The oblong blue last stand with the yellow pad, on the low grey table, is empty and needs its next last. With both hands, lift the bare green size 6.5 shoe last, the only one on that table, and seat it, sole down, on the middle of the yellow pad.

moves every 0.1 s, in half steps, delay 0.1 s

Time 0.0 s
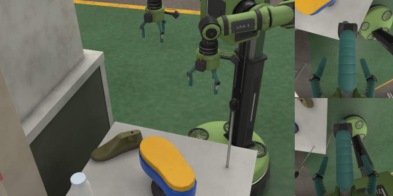C537 R502687615500600500459500591102e488645681 L547687515500600500459500591102e616626525

hold
R495504488500498506500 L497506506
R489512473496494514500 L492518512496498498500
R479524444496488528500 L483534526493496498500
R470536416494480541500 L473548538489494497500
R466542393492476553500 L466558549486492496500
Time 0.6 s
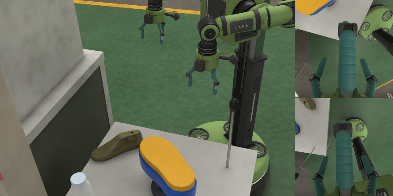C537 R501688612495600499457499590102e489645679 L546689517500600499458501591102e615625526

R464546379490472560500 L463562558485492498500
R464548374488472562500 L463564560483492496500
R465550372487470563500 L464564562485492498500
R465554372488470565500 L466566561483492496500
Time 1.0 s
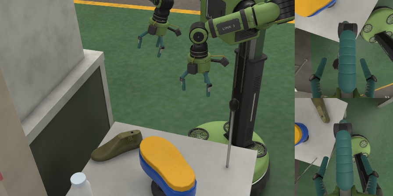C537 R496695595467594493447488584102e492645665 L540698525503600491454510588102e606621527

R463560372487470566500 L467570559485490498500e413498514
R458568373488470565500 L470576554485490498500e415520504
R454576377487470563500 L475582547485492498500e421544493
R456574394490474555500 L481578536487494498500e433554488
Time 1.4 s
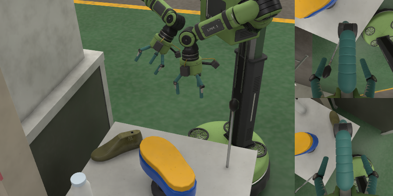C537 R490704576441578481442474577102e498648651 L535709534506598482450518585102e592619530

R462566419491478543500 L486568526489494499500e445550490
R473544446494486529500 L491546517
R484526471 L495526510
R493510490497496508500
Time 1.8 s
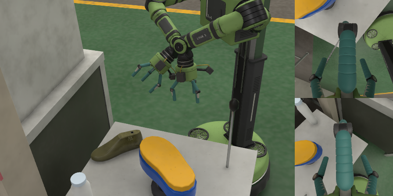C537 R484714562426560470441462571102e504656641 L533720538508597476448525582102e582627529

hold
R500502500
hold
hold
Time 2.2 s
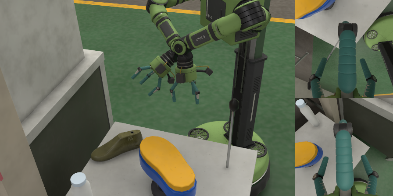C537 R483715560424557468441461571102e505657640 L533721539507597475447525581102e582627529

R500502500 L500504500
R500510500e499508501 L500510500e497510500
R500522500e499520501 L500522500e497522500
R500538500e500536500 L500536500e499536501
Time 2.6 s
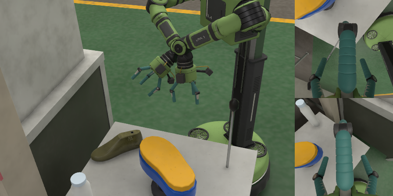C537 R483716560424557468441461571102e505657640 L533721539507597475447525581102e581628529

R500550500e500548500 L499550499e499550501
R500562500e500560500 L500564500e496560501
R500568500e500564500 L500568500e494564500
R500566500e500562500 L500566500e494562500
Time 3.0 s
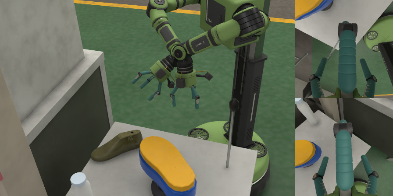C537 R483722560424557468441461571102e505664640 L532728539507597475447525581102e581634529

R500562500e500558500 L500562500e497558500
R500556500e500554500 L500556500e500556500
R500556500e500556500 L500556500e500558500
R500554500e499556501 L500554500e500558500
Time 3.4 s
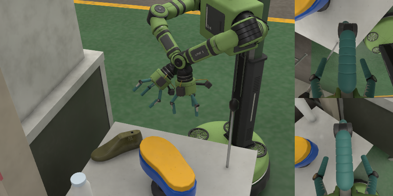C537 R483732560424557468441461571102e505673640 L532738539507597475447525581102e581643528

R500558500e499558501 L500558500e500558500
R500556500e499556501 L500558500e500558500
R500560500e500558500 L500560500e499558501
R500556500e499556501 L500556500e500558500
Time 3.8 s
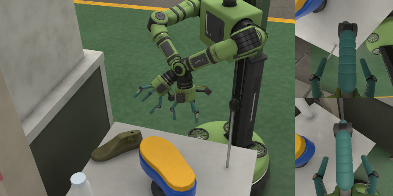C537 R483741560424557468441461571102e505682640 L532746539507597475447525581102e581652528

R500554500e499556501 L500554500e500556500
R500556500e499556501 L500554500e500556500
R500556500e500556500 L500556500e500556500
R500558500e500556500 L500558500e500558500
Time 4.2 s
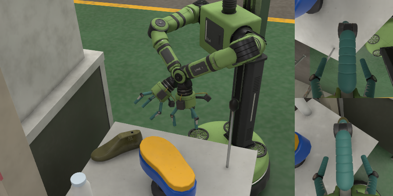C537 R483749560424557468441461571102e505690640 L532755539507597475447525581102e581660528

R500556500e500556500 L500556500e500558500
R500556500e500556500 L500556500e500556500
R500554500e499554501 L500554500e500556500
R500554500e499554501 L500554500e500554500
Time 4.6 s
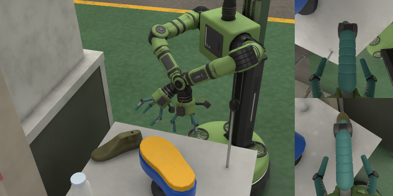C537 R483758560424557468441461571102e505699640 L532764539507597475447525581102e581669528

R500554500e499554501 L500554500e500554500
R500550500e499550501 L500550500e501552501
R500540500e499546501 L500540500e506548500
R500528500 L500528500e506536500
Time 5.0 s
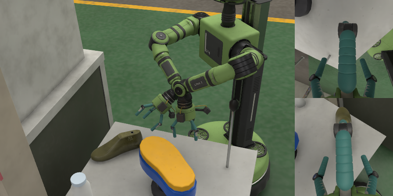C537 R483766560424557468441461571102e505707640 L532772539507597475447525581102e581677528

hold
R500506500
hold
hold
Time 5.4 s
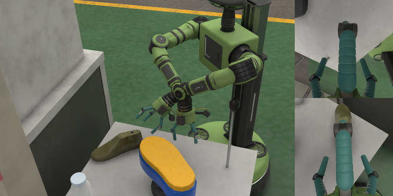C537 R483769560424557468441461571102e505711640 L532775539507597475447525581102e581682528

R489510494
R476520489
R461532481501498499500
R449542476
R446542476
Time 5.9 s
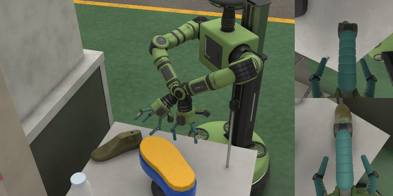C537 R480772559424557468441461571102e505713639 L532775539507597475447525581102e581682528

R447542478
R460532482
R469524487
R482514492
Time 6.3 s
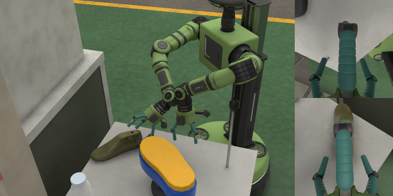C537 R472778555425558468440461570102e507718638 L532775539507597475447525581102e581682528

hold
R499504499499500499500
R500500500499500499460
R500500500499500499460
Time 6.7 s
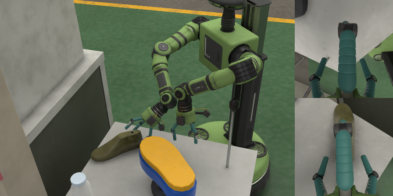C537 R470780554425558468440461570102e508720637 L532775539507597475447525581102e581682528

R500500500500500500460
R500500500500500500460
R500500500500500500460
R500500500500500500490
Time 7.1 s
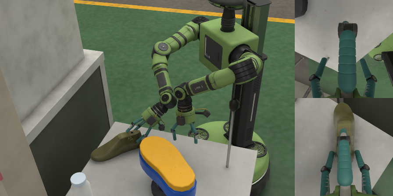C537 R470779554425558468440462570065e508720637 L532775539507597475447525581102e581682528

R500500500500500500490
R500500500500500500490
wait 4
R504500504500492500500
R507500510500484500500
R513500518499470501500
R519500524499458501500
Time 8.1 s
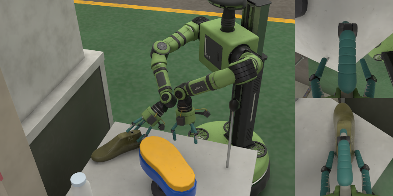C537 R471779555426558464437461568064e506719639 L532775539507597475447525581102e581682528

R524500527500450500500
R525500531500448500500
R525500531500448500500
R525500531500448500500
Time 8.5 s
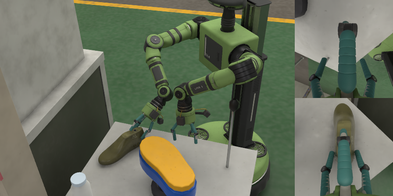C537 R474779559437557446422461550064e498715649 L532775539507597475447525581102e581682528

R524500530500448500500
R523500528500448500500
R523500525500446500500e469504582
R523500525500446500500e473518581
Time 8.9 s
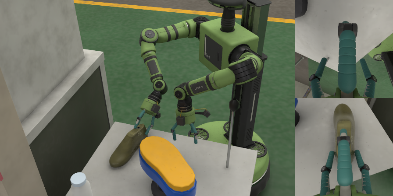C537 R478779563455556431412461526064e492712661 L532775539507597475447525581102e581682528

R524500524499446501500e476524581
R526500523499446501500e482520570
R526500523497448500500e489512556
R526500520499448501500e491496541
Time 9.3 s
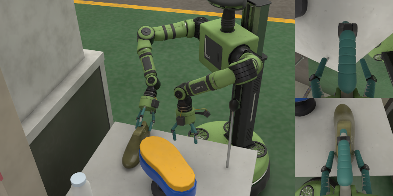C537 R481779567476556421408461500064e488715673 L532775539507597475447525581102e582682528

R527500518497448500500e496484522
R529500517497448500500
R530500516497448500500
R532500514499448501500
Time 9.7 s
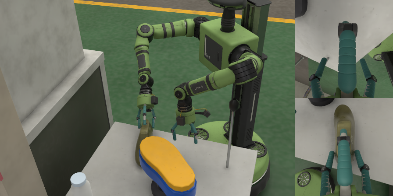C537 R485779570499555417411461475064e487713678 L532775539507597475447525581102e581682528

R536500513499446501500
R540500512499446501500
R545500514500446500500
R549500512500446500500
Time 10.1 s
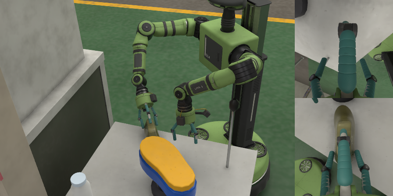C537 R491779572523554419422461452064e488707674 L532775539507597475447525581102e581682528

R555500513499448499500
R556500511497450500500
R550500511497458500500
R542500511499466499500
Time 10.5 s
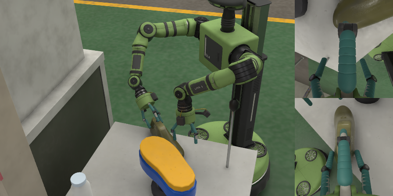C537 R499779574545553428438461432064e490706668 L532775539507597475447525581102e581682528

R525500507500478500500
hold
R506500500
R503500500
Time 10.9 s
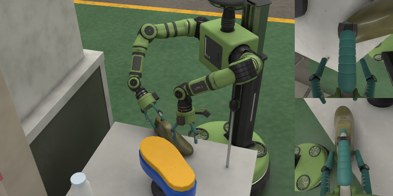C537 R503779575553553434447460425064e491707665 L532775539507597475447525581102e582682528

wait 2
L503514494
L503530489499502499500
L504550480
L504564475499504499500
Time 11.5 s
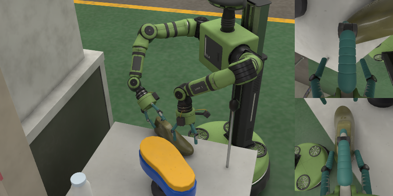C537 R503779575553553434447460425064e491707665 L533777539507597475447525581102e581683528

L505570476
L505568479
L505554485
L503540489
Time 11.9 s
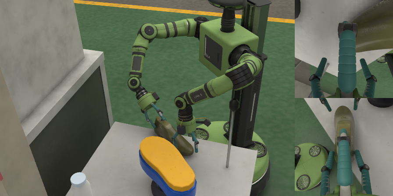C537 R503779575553553434447460425064e491707665 L533787535508596475449526582102e579687527

hold
hold
L500504500
L500502500500500500460
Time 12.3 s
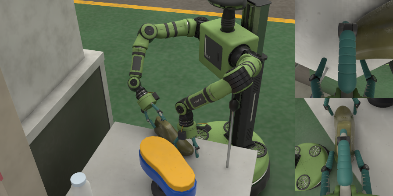C537 R503779575553553434447460425064e491707665 L534792534508596475449526582102e577690527

L500500500500500500460
L500500500500500500460
L500500500501500501460
L500500500500500500460
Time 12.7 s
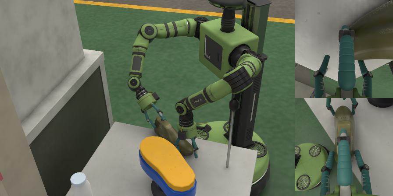C537 R503779575553553434447460425064e491707665 L534792534508596475449526582086e577690527

L500500500500500500460
L500500500500500500500
hold
hold
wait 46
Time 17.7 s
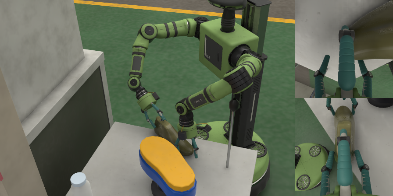C537 R503779575553553434447460425064e491707665 L534792534507596475449525582085e577690527

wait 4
R500490500 L499490501
R500476500 L499476501
R500450500 L497450500500502500500
R500422500499502501500 L496424498
R500396497 L495398494500504500500
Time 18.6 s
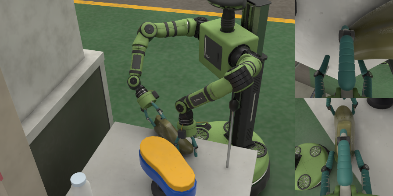C537 R503776575553554434447461425064e491705666 L533788533508596475449525582085e578689527

R499378493499504499500 L493380490500504500500
R499366484499504499500 L490368480499506499500
R498362477497506497500 L487364471499508499500
R496362466496508498500e530422497 L484364458496510498500
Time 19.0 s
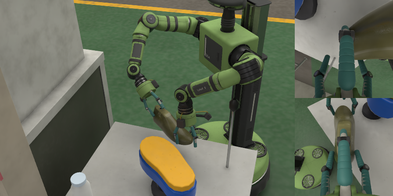C537 R502758574551553433445460427063e493693668 L532770532507596475451526583085e585681527

R495368456494510497500e535430488 L479368447494510497500
R493376442494512497500e534444475 L474376432493512495500
R491386430493512495500e533460465 L470384419492514497500
R490400417492514494500 L465398405492514497500
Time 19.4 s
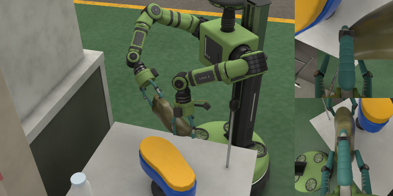C537 R501738567548552429440460431063e498681667 L529751523507596472456528585085e591675529

R488414406492514494500 L463414393490516495500
R486436392490516495500 L459434380489516497500
R483456383492516497500 L455456373489516497500
R479484379492514497500 L454482369490514498500
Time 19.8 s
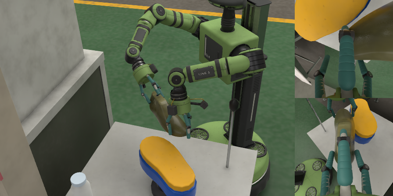C537 R499726553543548424434459437063e502679659 L524738507507594468462533587085e589673531

R476504378493512498500 L454504372493514498500
R478520396 L462520392494510500500
R484526420496506498500 L470526416
R491520451 L483520451496506501500
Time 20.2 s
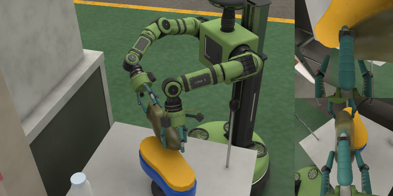C537 R496726536540546420430459441063e508689643 L517738488506593465468535588085e581678531

L490510477
hold
hold
hold
